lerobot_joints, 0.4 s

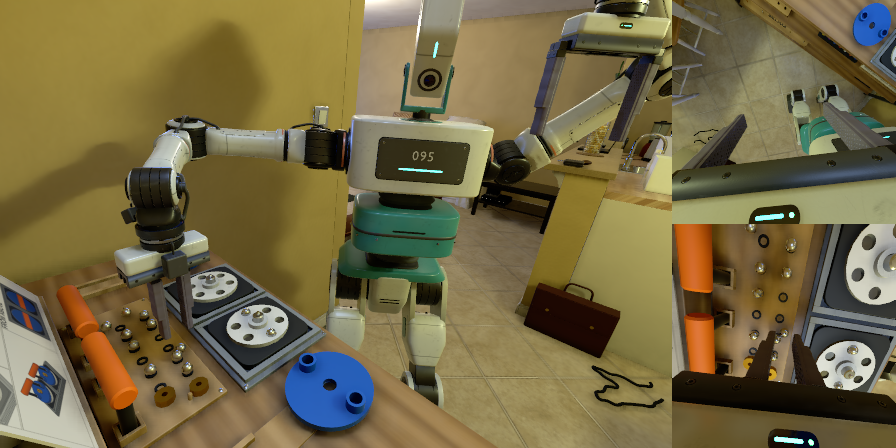R joints 104 79 -109 100 -88 84 -32, 411 -460 870, 0 0 -100, -78 63 0, 28. L joints 156 44 -105 97 143 -115 60, 294 220 1249, 0 0 -100, 0 -100 0, 128. Torso joints 326. Base. Camera 866 -182 1272, -93 0 -37, -3 100 7
{"right_j1.pos": 103.6, "right_j2.pos": 79.5, "right_j3.pos": -109.5, "right_j4.pos": 99.7, "right_j5.pos": -88.3, "right_j6.pos": 83.7, "right_j7.pos": -31.5, "right_grip.pos": 22, "left_j1.pos": 156.4, "left_j2.pos": 44.0, "left_j3.pos": -104.6, "left_j4.pos": 97.3, "left_j5.pos": 142.8, "left_j6.pos": -115.2, "left_j7.pos": 59.6, "left_grip.pos": 100, "t1.pos": 325.8, "forward.pos": 0.0, "left.pos": 0.0, "turn_left.pos": 0.0}

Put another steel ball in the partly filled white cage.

{"right_j1.pos": 101.7, "right_j2.pos": 78.4, "right_j3.pos": -109.9, "right_j4.pos": 96.8, "right_j5.pos": -88.6, "right_j6.pos": 81.2, "right_j7.pos": -31.8, "right_grip.pos": 22, "left_j1.pos": 156.4, "left_j2.pos": 43.9, "left_j3.pos": -104.6, "left_j4.pos": 97.3, "left_j5.pos": 142.8, "left_j6.pos": -115.2, "left_j7.pos": 59.6, "left_grip.pos": 100, "t1.pos": 325.8, "forward.pos": -0.3, "left.pos": 0.0, "turn_left.pos": 0.0}
